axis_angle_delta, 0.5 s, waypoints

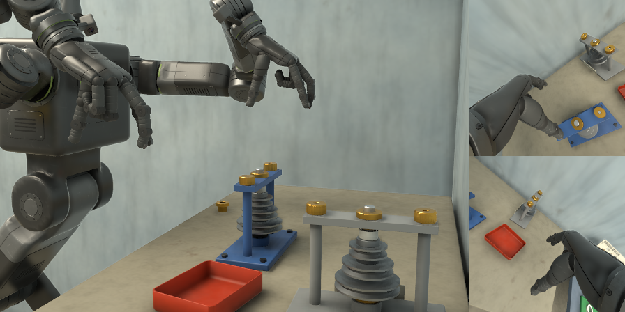R 355 -379 1082, 0 0 -100, 100 0 0, 96, tips 15 -12 123, 23 106 124, 6 106 125, -10 40 66, -21 39 60. L 500 4 1115, 0 0 -100, -100 0 0, 96, tips 15 12 123, 23 -106 124, 6 -106 125, -10 -40 66, -21 -39 60. Base. Camera 781 -1010 1168, -34 93 -15, 94 35 -1

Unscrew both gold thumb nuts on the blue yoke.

right position: 0.3 -0.3 -0.2; rotation: 0.78 0.63 -0.08 0.2; thumb: 0.0 0.0 0.0; index: -0.1 0.0 0.0; middle: -0.1 0.0 0.0; ring: 0.0 0.0 0.0; little: 0.0 0.0 0.0
left position: 0.3 -0.3 -0.2; rotation: 0.70 0.71 -0.10 0.2; thumb: 0.0 0.0 0.0; index: -0.1 0.0 0.0; middle: 0.0 0.0 0.0; ring: 0.0 0.0 0.0; little: 0.0 0.0 0.0
base: 0.0 0.0 0.0
